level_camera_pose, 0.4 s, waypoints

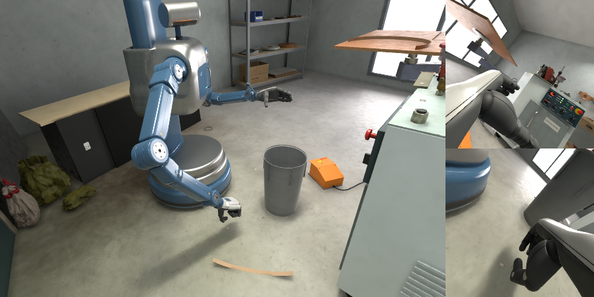R -16 1114 1053, 5 100 -3, 77 -2 64, 10, tips 24 44 154, 25 89 157, 9 62 106, -14 57 94, -30 55 85. L 330 564 1537, 19 10 -98, -92 35 -14, 136, tips 21 15 175, 30 -148 177, 6 -149 178, -18 -150 173, -40 -147 146. Camera 1204, -3 51 86, 100 5 0
R496779513505600497577498564010t500500500i500500500m500500500r500500500l500500500 L583641634519510402408535486136t500500500i500500500m500500500r500500500l500500500

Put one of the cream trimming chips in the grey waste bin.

R496786509499600501577500564011m500501500
